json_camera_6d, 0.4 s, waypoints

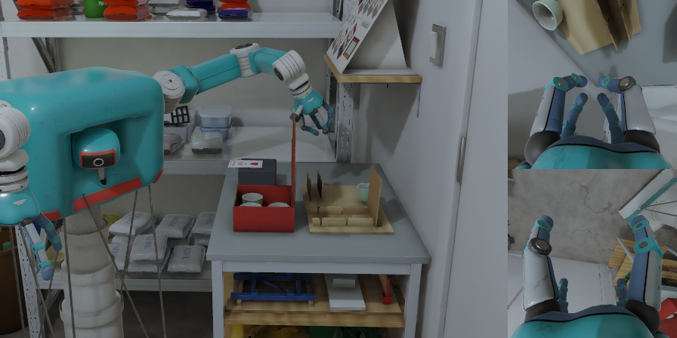R -379 148 944, 0 95 31, 58 -25 77, 126, tips 0 -73 123, 72 0 123, 0 72 123, -72 0 123. L 195 -118 1674, 47 74 49, -84 55 -1, 26, tips 0 20 123, 19 0 123, 0 -19 123, -20 0 123. Base. Camera 608, 0 -95 -31
{"right": {"position": [-0.379, 0.148, 0.944], "rotation": [-0.813, -0.182, 0.553, 0.583, -0.254, 0.772], "gripper": 0.126, "thumb": [0.000, -0.073, 0.123], "index": [0.072, 0.000, 0.123], "middle": [0.000, 0.072, 0.123], "ring": [-0.072, 0.000, 0.123]}, "left": {"position": [0.195, -0.118, 1.674], "rotation": [0.276, 0.402, -0.873, -0.838, 0.546, -0.014], "gripper": 0.026, "thumb": [0.000, 0.020, 0.123], "index": [0.019, 0.000, 0.123], "middle": [0.000, -0.019, 0.123], "ring": [-0.020, 0.000, 0.123]}, "base": [0.000, 0.000, 0.000]}

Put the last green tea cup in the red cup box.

{"right": {"position": [-0.379, 0.148, 0.943], "rotation": [-0.813, -0.182, 0.553, 0.583, -0.254, 0.772], "gripper": 0.126, "thumb": [0.000, -0.073, 0.123], "index": [0.072, 0.000, 0.123], "middle": [0.000, 0.072, 0.123], "ring": [-0.072, 0.000, 0.123]}, "left": {"position": [0.265, -0.036, 1.674], "rotation": [0.455, 0.286, -0.844, -0.728, 0.664, -0.167], "gripper": 0.028, "thumb": [0.000, 0.020, 0.123], "index": [0.020, 0.000, 0.123], "middle": [0.000, -0.021, 0.123], "ring": [-0.020, 0.000, 0.123]}, "base": [0.000, 0.000, 0.000]}
